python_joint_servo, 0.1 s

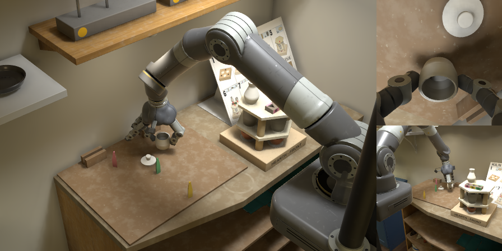R joints -17 52 -14 85 -10 45 -36, 708 37 63, 10 -16 -98, 86 52 1, 48, tips 0 -38 176, 30 114 166, 0 34 178, -30 112 167. Torso joints 856. Base. Camera -350 920 1163, 58 -55 -60, -69 -73 1
arm.servo_j([-0.297, 0.910, -0.247, 1.490, -0.169, 0.788, -0.623])
arm.gripper.move(0.048)
arm.move_thumb(0.000, -0.038, 0.176)
arm.move_index(0.030, 0.114, 0.166)
arm.move_middle(0.000, 0.034, 0.178)
arm.move_ring(-0.030, 0.112, 0.167)
torso.move(0.856)
base.move(0.000, 0.000, 0.000)

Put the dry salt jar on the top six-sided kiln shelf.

arm.servo_j([-0.299, 0.884, -0.250, 1.492, -0.181, 0.818, -0.635])
arm.gripper.move(0.033)
arm.move_thumb(0.000, -0.028, 0.174)
arm.move_index(0.030, 0.106, 0.171)
arm.move_middle(0.000, 0.020, 0.175)
arm.move_ring(-0.030, 0.105, 0.172)
